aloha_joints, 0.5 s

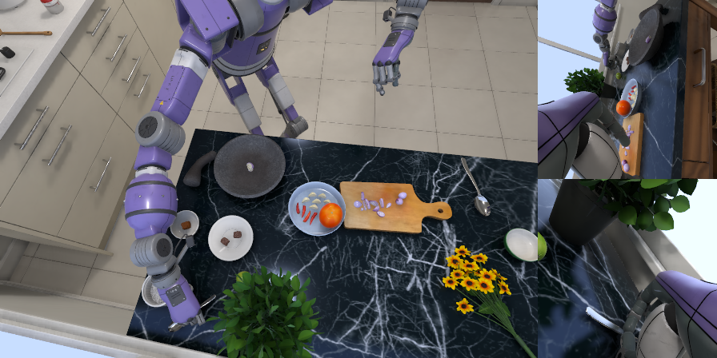R joints 90 60 -50 37 92 -37 -38, 620 -631 5, 20 -17 -97, 98 -4 21, 0, tips 18 37 105, 20 52 107, 7 44 68, -10 41 60. L joints 112 76 -72 134 91 -45 -40, 459 150 160, 55 -5 -83, -4 100 -9, 25, tips 15 -19 125, 15 -74 126, 6 -44 74, -10 -40 66. Torso joints 346. Camera 746 -420 773, -38 19 -91, 58 81 -7
[1.960, 1.334, -1.257, 2.331, 1.590, -0.793, -0.692, 0.26, 0.015, -0.019, 0.125, 0.015, -0.074, 0.126, 0.006, -0.044, 0.074, -0.010, -0.040, 0.066, 1.568, 1.051, -0.878, 0.648, 1.610, -0.649, -0.670, 0.00, 0.018, 0.037, 0.105, 0.020, 0.052, 0.107, 0.007, 0.044, 0.068, -0.010, 0.041, 0.060, 0.346]

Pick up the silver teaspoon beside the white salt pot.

[1.960, 1.334, -1.257, 2.331, 1.589, -0.793, -0.691, 0.26, 0.015, -0.019, 0.125, 0.015, -0.074, 0.126, 0.006, -0.044, 0.074, -0.010, -0.040, 0.066, 1.623, 1.109, -0.889, 0.739, 1.539, -0.714, -0.556, 0.00, 0.018, 0.039, 0.105, 0.020, 0.049, 0.106, 0.007, 0.044, 0.068, -0.010, 0.041, 0.060, 0.346]
